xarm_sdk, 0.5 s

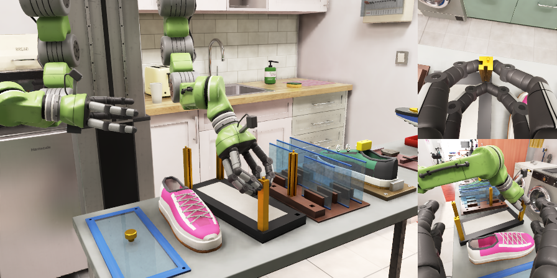R 434 -93 274, 25 95 -16, 97 -26 0, 126, tips 18 -74 147, 18 74 147, -18 74 147, -18 -74 147. L 647 115 123, 64 9 -76, 14 -99 0, 10, tips 19 11 145, 18 -15 145, -18 -4 146, -18 5 146. Base. Camera 1271 -348 448, -84 47 -27, 49 87 -2
right.set_servo_cartesian([433.6, -93.3, 274.3, -179.3, -80.7, 74.3])
right.set_gripper_position(850)
right.move_thumb(18.4, -73.9, 146.7)
right.move_index(18.4, 73.7, 146.7)
right.move_middle(-18.4, 73.7, 146.7)
right.move_ring(-18.4, -73.7, 146.7)
left.set_servo_cartesian([647.1, 115.1, 122.7, -179.7, -40.5, 7.8])
left.set_gripper_position(66)
left.move_thumb(18.9, 10.7, 144.7)
left.move_index(18.4, -15.1, 145.3)
left.move_middle(-18.4, -4.5, 145.7)
left.move_ring(-18.4, 4.6, 145.6)
base.move(0.0, 0.0, 0.0)

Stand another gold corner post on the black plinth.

right.set_servo_cartesian([433.8, -93.3, 274.3, -179.5, -80.7, 74.5])
right.move_thumb(18.4, -73.8, 146.7)
right.move_index(18.4, 73.6, 146.7)
right.move_middle(-18.4, 73.6, 146.7)
right.move_ring(-18.4, -73.6, 146.7)
left.set_servo_cartesian([647.2, 115.0, 129.3, -179.7, -40.2, 7.7])
left.set_gripper_position(93)
left.move_thumb(19.0, 12.9, 144.4)
left.move_index(18.4, -16.8, 145.6)
left.move_middle(-18.4, -6.9, 145.6)
left.move_ring(-18.4, 7.0, 145.5)
base.move(0.1, 0.0, 0.0)
